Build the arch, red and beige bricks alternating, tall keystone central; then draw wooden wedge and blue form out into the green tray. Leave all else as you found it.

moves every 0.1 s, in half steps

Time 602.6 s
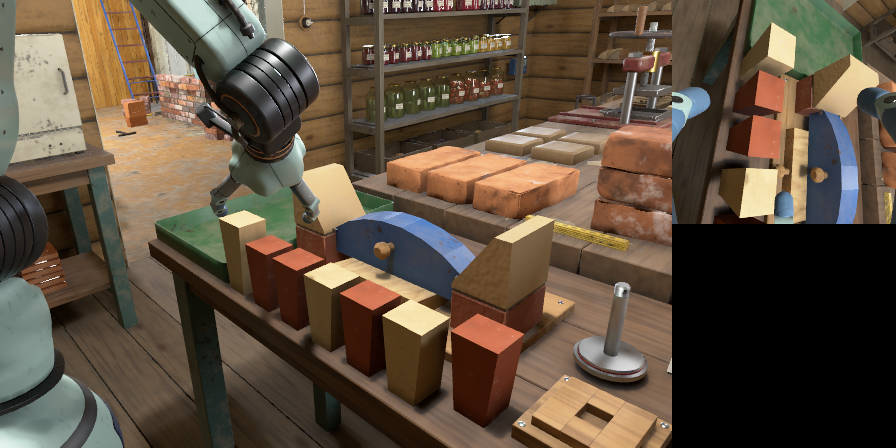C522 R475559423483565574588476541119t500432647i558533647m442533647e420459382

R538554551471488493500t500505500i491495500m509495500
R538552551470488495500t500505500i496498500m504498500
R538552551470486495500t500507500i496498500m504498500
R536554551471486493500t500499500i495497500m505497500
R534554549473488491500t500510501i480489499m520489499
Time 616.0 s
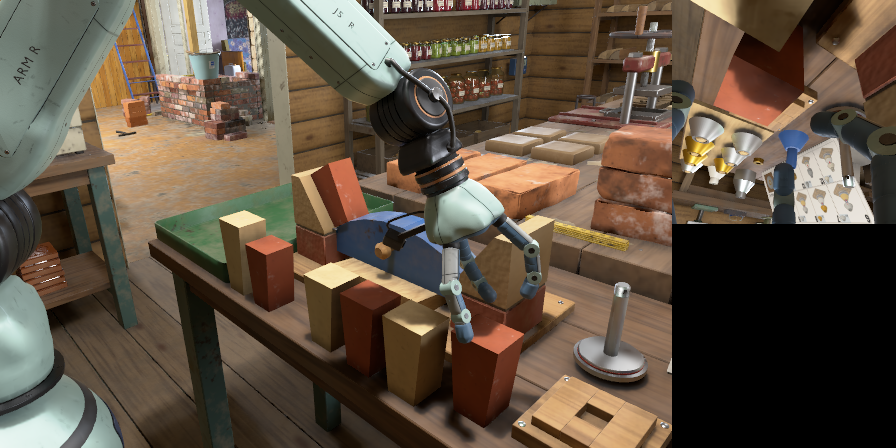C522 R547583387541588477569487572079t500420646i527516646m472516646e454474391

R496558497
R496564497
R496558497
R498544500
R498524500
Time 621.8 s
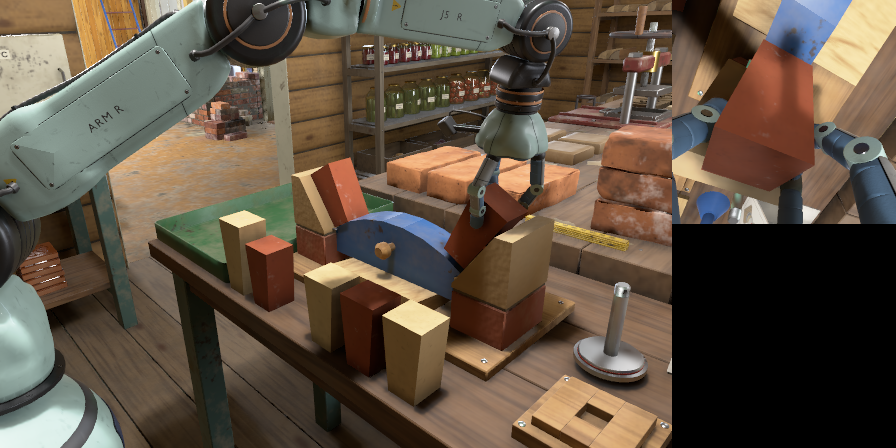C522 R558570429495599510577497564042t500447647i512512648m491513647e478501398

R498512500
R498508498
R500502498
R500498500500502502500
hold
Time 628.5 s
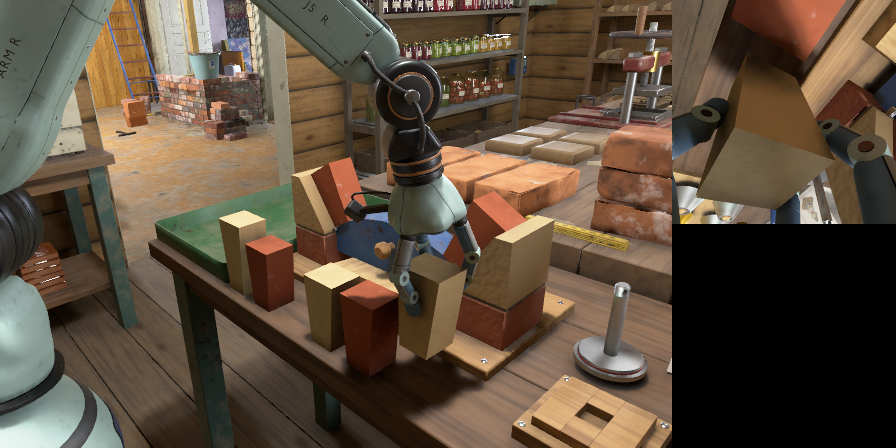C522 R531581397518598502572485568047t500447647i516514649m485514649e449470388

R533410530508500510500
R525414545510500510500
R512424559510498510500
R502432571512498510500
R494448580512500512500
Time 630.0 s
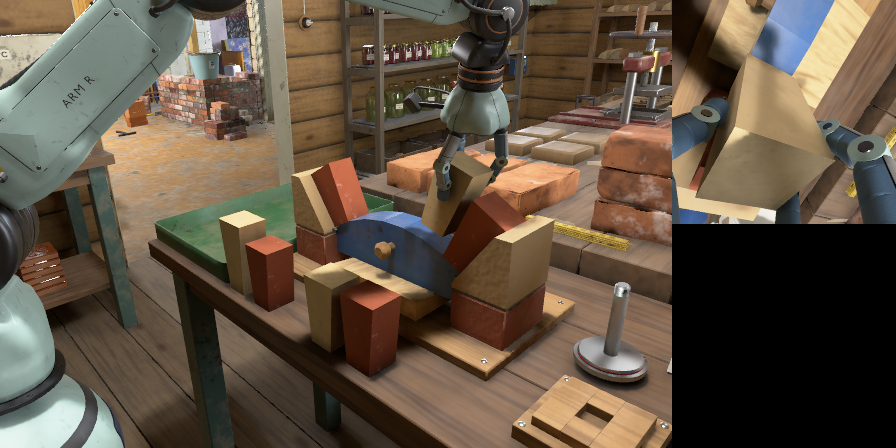C522 R548562440498597523575486565047t500447647i516514649m485514649e467488399

R498496498
R498498498502500500500
R501510496504500499500
R501522494507502497500
R501524496506502499500
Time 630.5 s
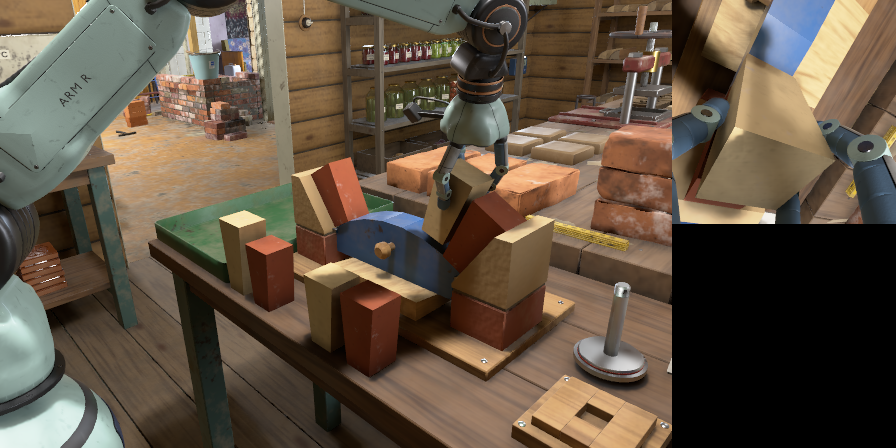C522 R548566440500596526575482564047t500447647i516514649m485514649e466487398

R499520496504502501500
R501514496
R501508496500500500500
R501504496
hold
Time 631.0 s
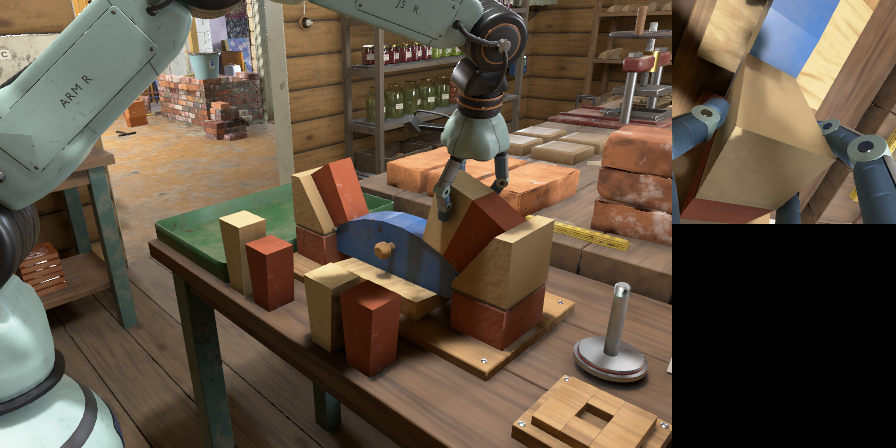C522 R548569439500596528575482563047t500447647i516514649m485514649e467487397

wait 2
Rt500486500i510506500m489506500
Rt500483499i509505499m491505499
Rt500479497i508504498m492505498
R500504500t500486498i511506499m491506500
R500504502t500494500i506502500m494501500
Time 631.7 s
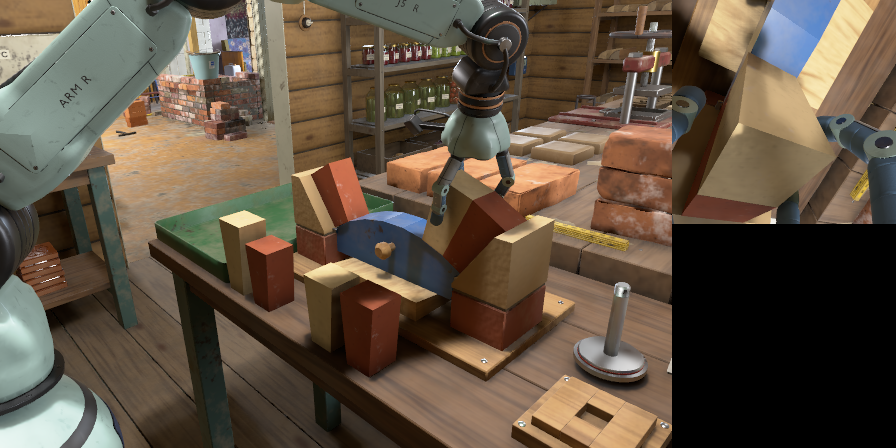C522 R548569439500596528575482563075t500426645i525519647m475519647e467487397

Rt500497501i504499500m496499500
Rt500496501m498497500
Rt500496500m499498499
Ri500499500
hold
hold
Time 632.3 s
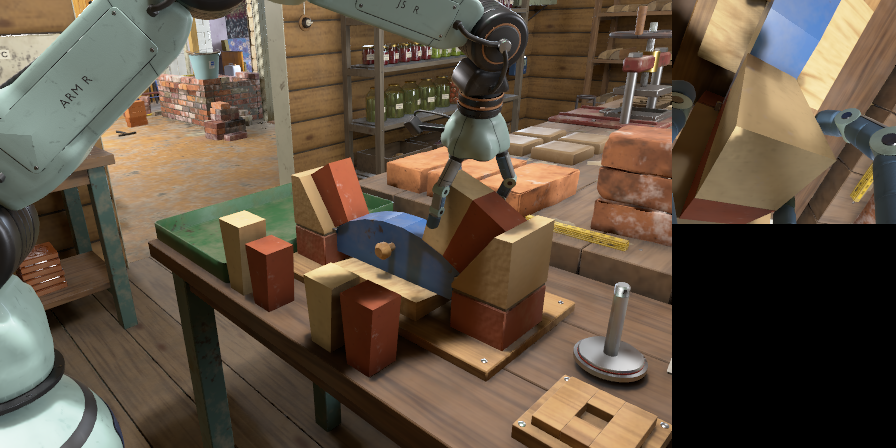C522 R548570439500596527575482563082t500420646i529518647m471517647e467487397

R509478497
R514454492
R505434481
R487422471
R454432463498500500500
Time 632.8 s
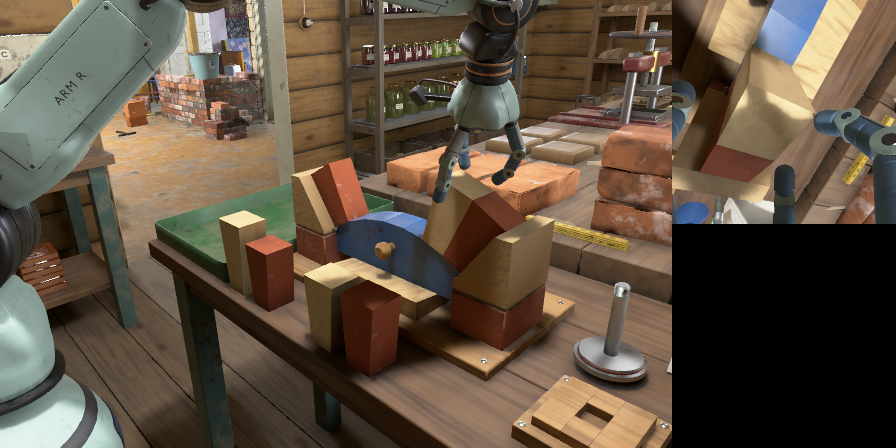C522 R549556435500596528575482563083t500420646i529518647m471517647e465484395

R423458462i500499499
R408494470496500499500
R405524477
R411546486496498501500
R416558493496498501500
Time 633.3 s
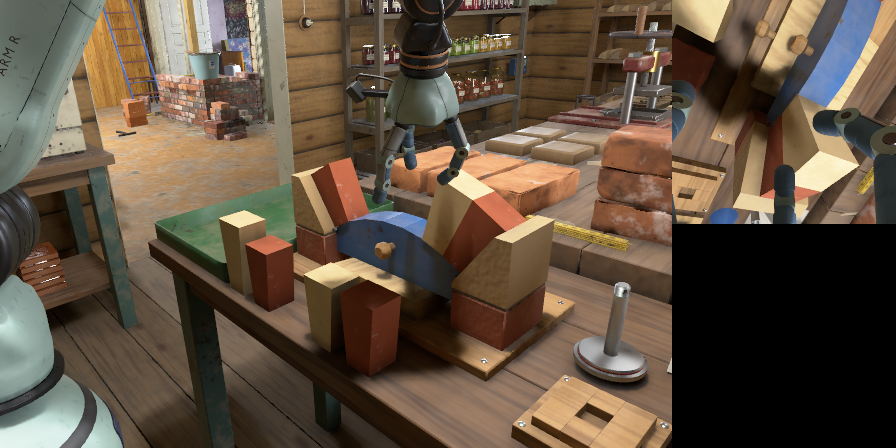C522 R525557427501597525575483564082t500420646i529517646m471517647e445468391

R421566498496498501500
R423568501496498501500
R427570501496500501500
R433570498
R450560495498500502500
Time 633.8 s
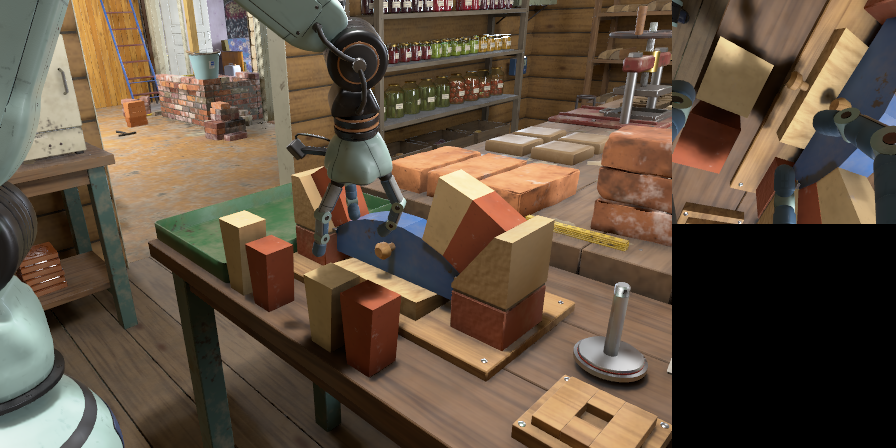C522 R504576426501598522575485565082t500420646i529517646m471517647e436465391

R470546495
R488526498
R498508500
hold
hold
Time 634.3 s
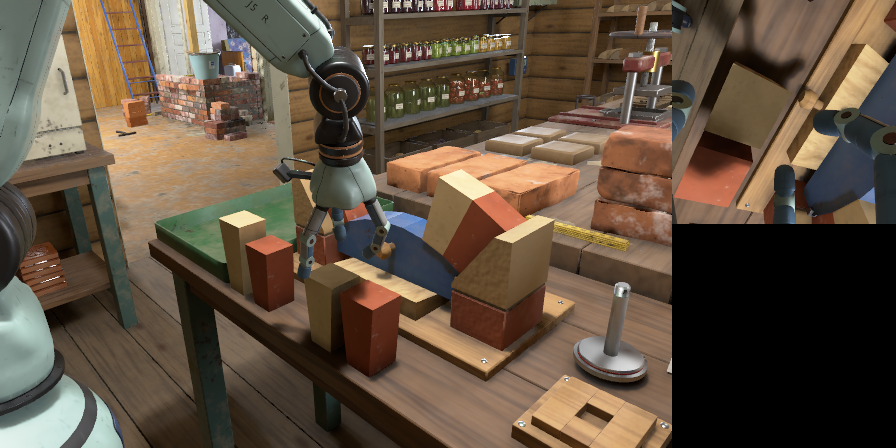C522 R500582426500598521575486565082t500420646i529517646m471517647e437465391

R498520498
R498542498
R498556500
R498562500
R496556497
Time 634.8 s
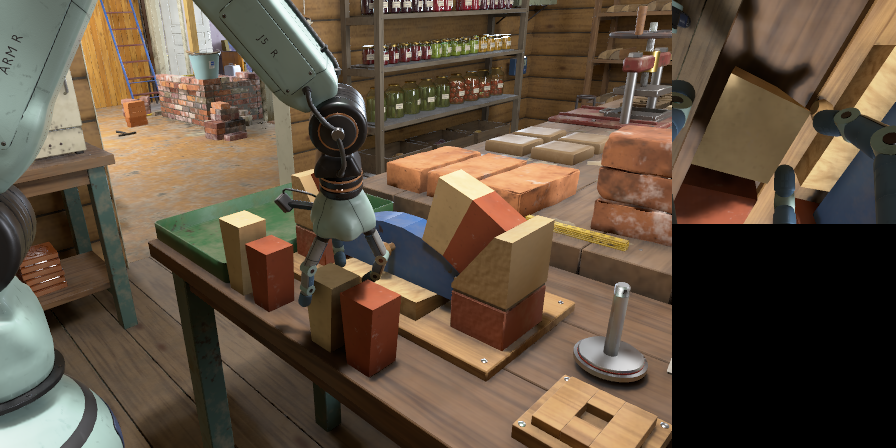C522 R499595425500598521575486565082t500420646i529517646m471517647e443469394

R496544497
R498524500
R500508500
hold
hold
Rt500509501i491495500m509494500
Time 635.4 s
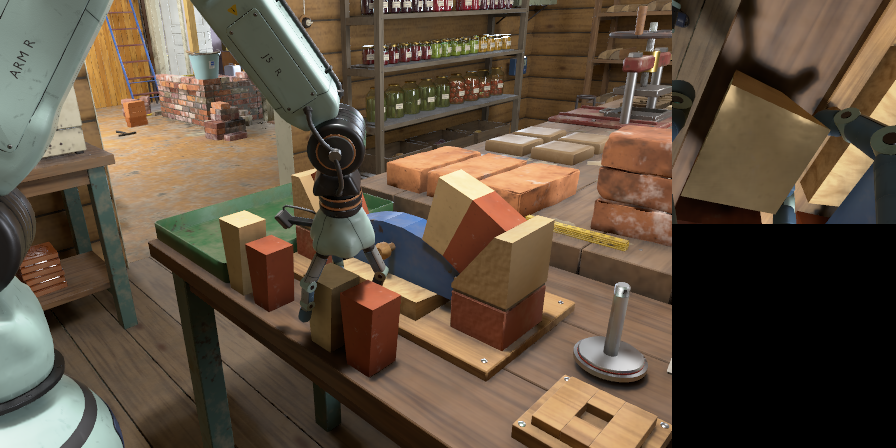C522 R499600425500598521575486565081t500421646i529517646m471517647e447471395

Rt500522504i492495502m508495502
Rt500522503i492495502m509495502
Rt500519500i490494500m510494499
Rt500515498i491495499
Rt500517497i492495498m507496498
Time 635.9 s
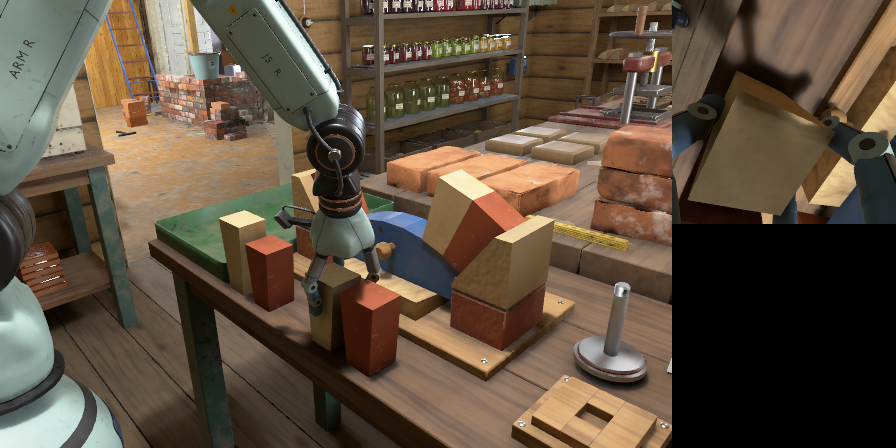C522 R499600425500598521575486565050t500443648i518512649m483512648e447471395

Rt500521497i489492496m509493497
Rt500526496m512488495
Rt500531495
Rt500532494i492490496m510486494
Rt500532493i493490496m509486494
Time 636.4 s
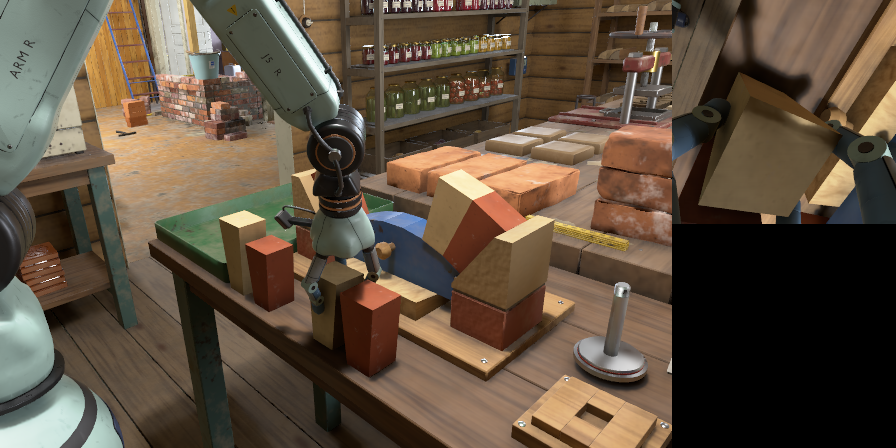C522 R499600425500598521575486565048t500448647i516515649m485515649e447471395

Rt500532493
R500496500
R500482500
R501464504
R500444522
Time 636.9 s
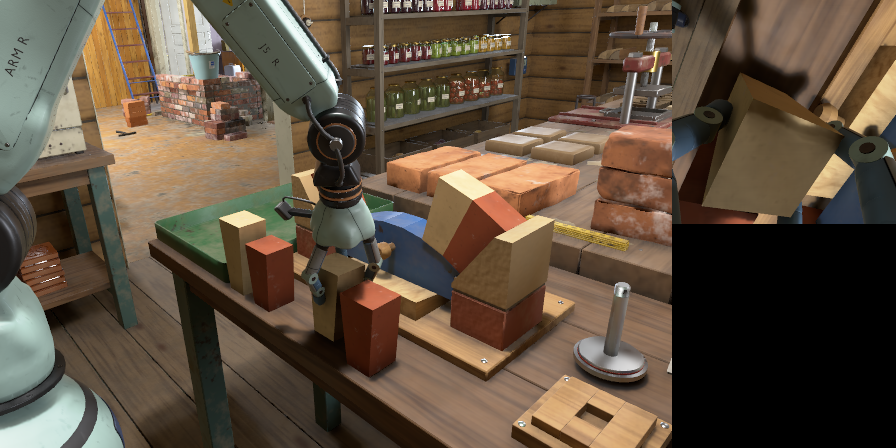C522 R499595426500598521575486565048t500449647i516517649m485516649e444469395

R501426543496500497500
R503420562491500492500
R505424576490500490500
R504428582488500490500
R504430580486500489500
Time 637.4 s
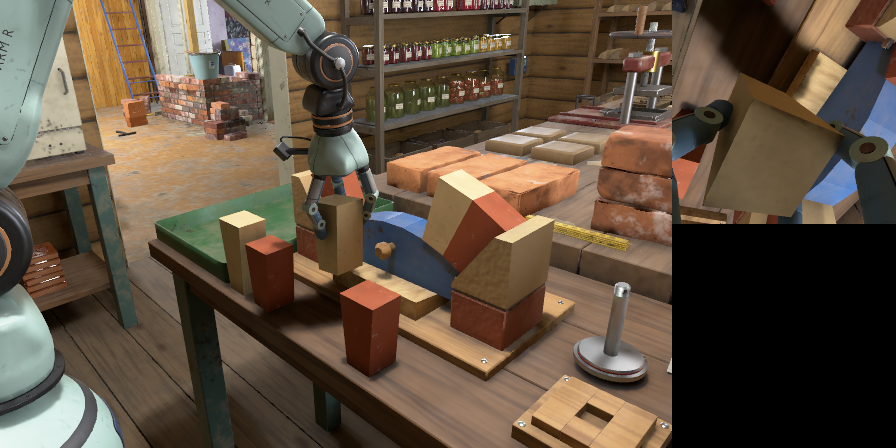C522 R500577443508599514573485566048t500450647i516517649m485517649e435466396

R506430582486500489500
R509432585486500487500
R513442590486500487500
R516452592488500490500
R522472591490500490500
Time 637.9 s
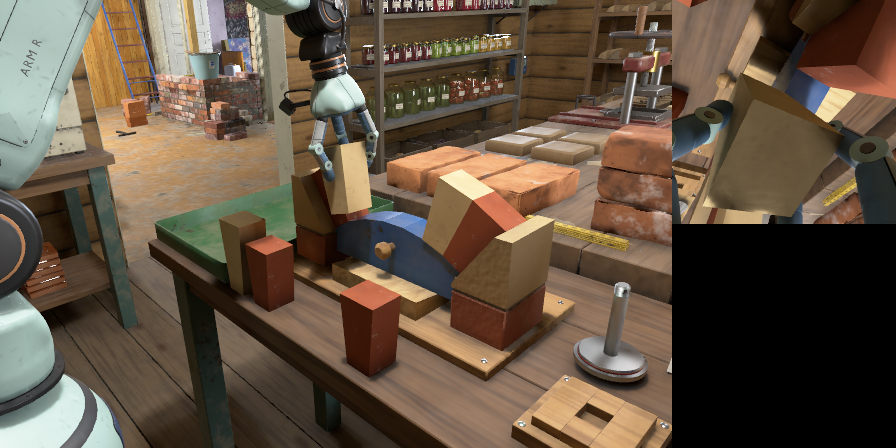C522 R504560469520598499571486569048t500450647i516517649m485517649e436470407

R526490584491500492500
R523504563495500495500
R519510540
R511506516500500498500
hold
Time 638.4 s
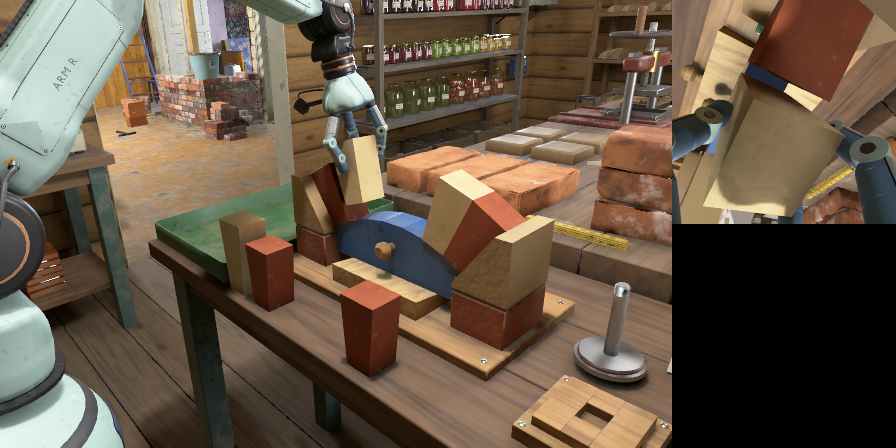C522 R509562481523597495571486569048t500450647i516517649m485517649e442479418

hold
R498496500
R500498500
R498510498503500496500
R499522496505500495500
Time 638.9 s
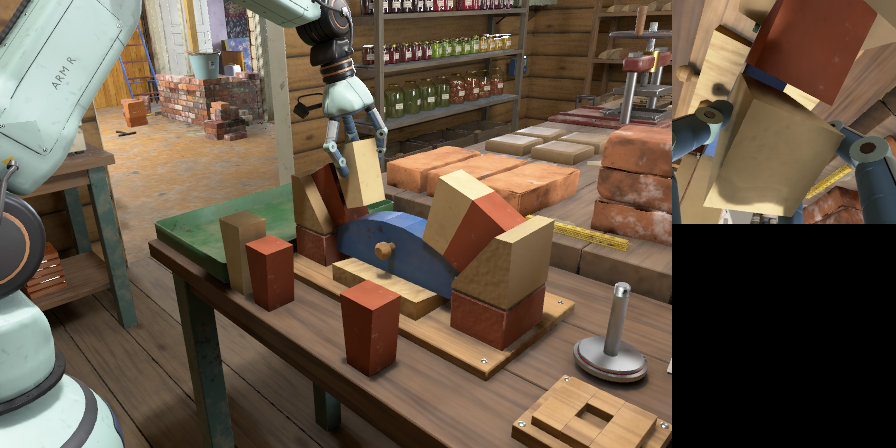C522 R509564481525597497571483569048t500450647i516517649m485517649e441479418

R496522497503500494500
R496518499501500496500
R498514502
R498510502
R498504502
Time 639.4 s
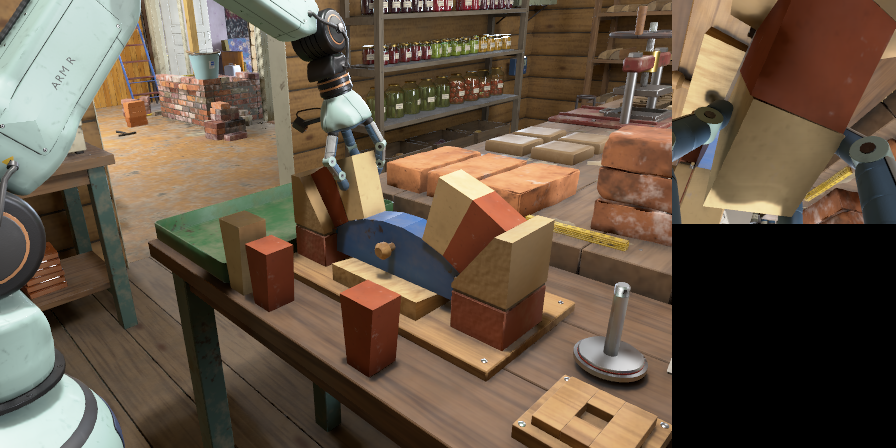C522 R509570481527596498570481568048t500450647i516517649m485517649e441479418

hold
R498496500
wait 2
Rt500488500i508504500m494502500
Rt500484500i510506500m489506500
Rt500480498i510506499m490506499
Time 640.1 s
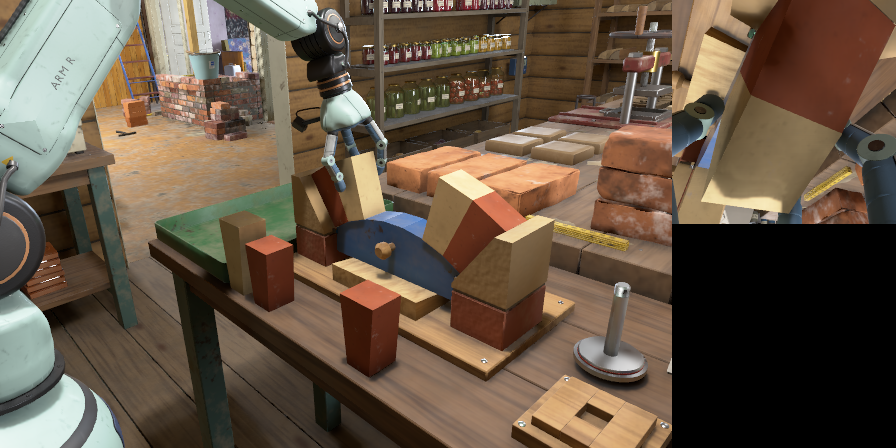C522 R509569481527596498570481568065t500438647i523521649m479520649e441479418

R498504500500500500500t500486499i512507500m489507500
Rt500492500i509502499m490502499
Rt500496501i506498499m492499499
Rt500495500i503496498m495497498
Rt500494500
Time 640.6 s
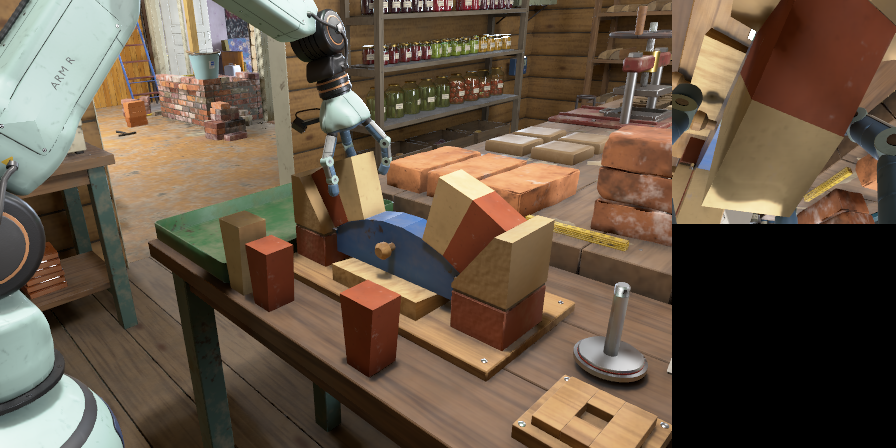C522 R509570481528596498570481568087t500424647i533521647m467521647e441479418

Rm499498499
Rt500497500
hold
hold
R499476508
R493452515502500500500
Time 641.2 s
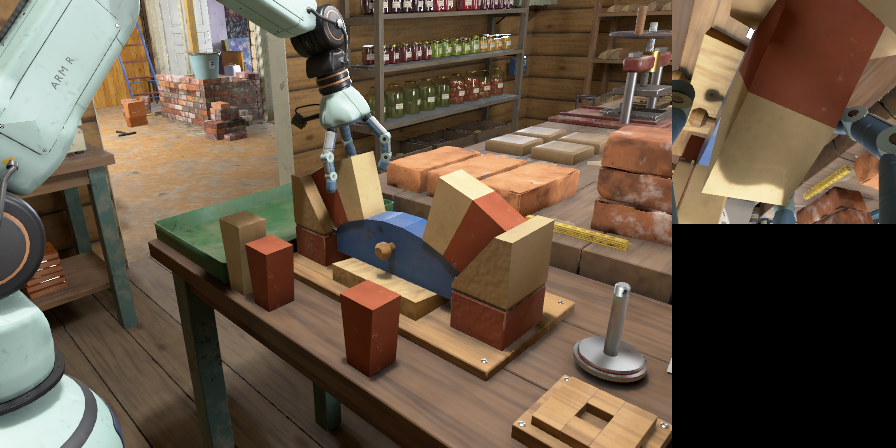C522 R508566482527596499570481568089t500420647i534520647m466520646e441479418

R472434511504500503500
R446432497507500507500
R423448476512500514500
R412476456517500519500m500499500
R417508443521498522500
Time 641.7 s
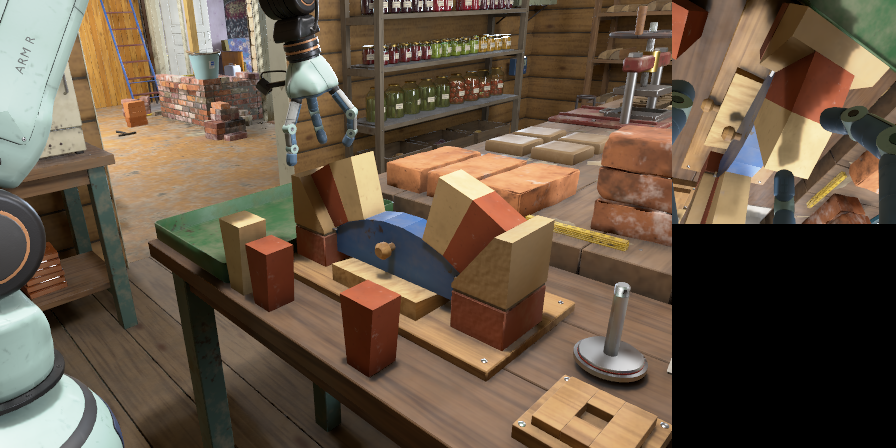C522 R490554477517598510572481566090t500420647i534520647m466520646e431468407

R428536437520498524500
R440558435522500526500
R454572437522500526500
R464582441518498524500
R470584450515498519500
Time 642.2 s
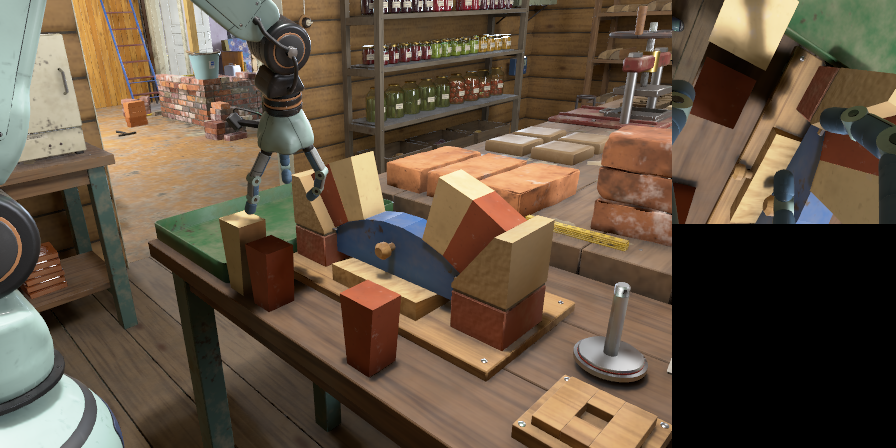C522 R476572460495596528575485564090t500420647i534520647m466520646e426462395

R478572466512500512500
R484554477507500507500
R492528488
hold
hold
hold
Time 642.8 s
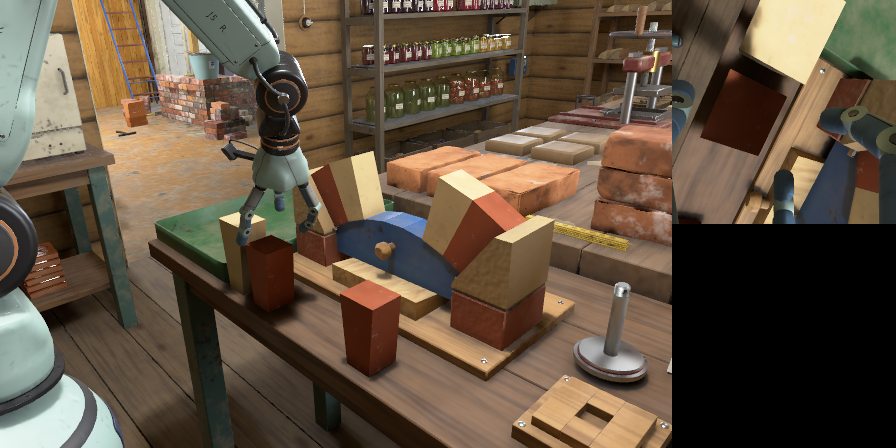C522 R473582456490594533576486563090t500420647i534520647m466520646e429464396

hold
hold
R500500502
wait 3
Ri494496500m507496500
hold
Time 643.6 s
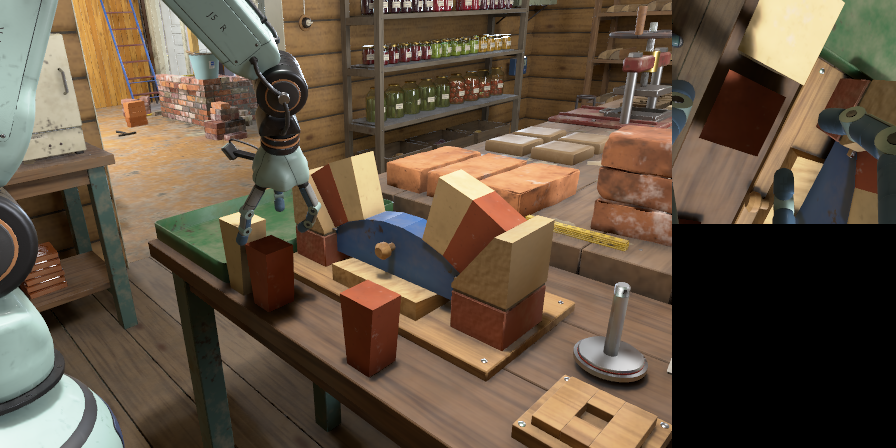C522 R473582456490594533576486563085t500420647i531519647m469518647e429464396

Rm505497500
hold
hold
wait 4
R498522500
R498542500
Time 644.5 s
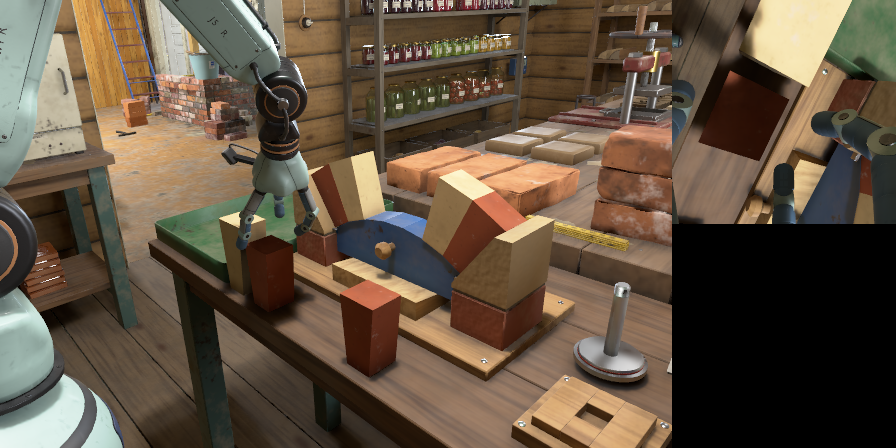C522 R472584456490594533576486563080t500420647i528516647m472516646e430464397

R498556498
R496562497
R496556497
R498544498
R498526498
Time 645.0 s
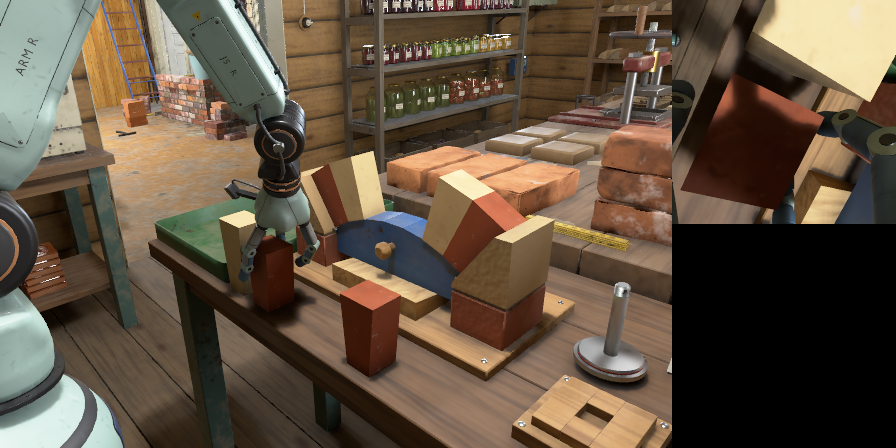C522 R472599456490594532576486564080t500420647i528516647m472516646e438469403

hold
hold
hold
Rt500514502i491494501m509495502
Rt500520503
